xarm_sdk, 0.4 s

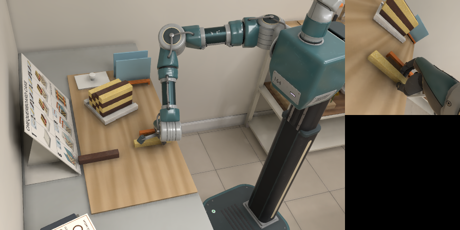R 427 -211 29, -23 -9 -97, -17 -98 13, 19, tips 15 30 124, 23 64 125, 6 64 125, -10 40 63, -21 39 57. Base. Camera 975 659 1128, -41 -61 -68, -87 48 10
arm.set_servo_cartesian([426.8, -211.2, 29.5, 172.6, 12.2, -11.2])
arm.set_gripper_position(170)
arm.move_thumb(15.4, 29.7, 124.0)
arm.move_index(23.3, 64.1, 125.2)
arm.move_middle(6.1, 63.6, 124.7)
arm.move_ring(-9.6, 39.9, 62.9)
arm.move_little(-20.6, 38.9, 56.7)
base.move(0.0, 0.0, 0.0)

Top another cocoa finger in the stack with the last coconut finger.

arm.set_servo_cartesian([426.7, -211.6, 37.3, 172.6, 12.2, -11.2])
arm.set_gripper_position(25)
arm.move_thumb(15.5, 38.6, 122.2)
arm.move_index(22.6, 60.1, 123.9)
arm.move_middle(6.0, 58.6, 123.0)
arm.move_ring(-9.5, 40.0, 59.0)
arm.move_little(-20.4, 39.1, 53.9)
